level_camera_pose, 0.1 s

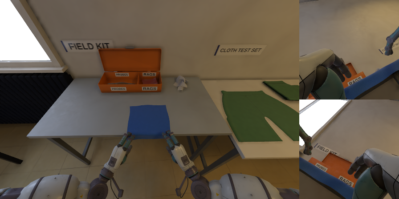R 103 631 273, -39 47 80, -21 -88 41, 86, tips 21 5 153, 30 111 155, 5 111 155. L -112 631 270, 38 45 81, -18 89 -41, 63, tips 21 -16 153, 30 -100 155, 6 -100 155. Base. Head 0 45. Camera 1447, 0 71 71, 100 0 0
R526658318461547580479412541086t500500500i500500500m500500500 L472658318538545581482589459063t500500500i500500500m500500500 B500500500 E500500

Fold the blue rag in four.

R526660319461545580480410540087i500501500m500501500 L472659318538543582483590461077t500509500i500492500m500492500
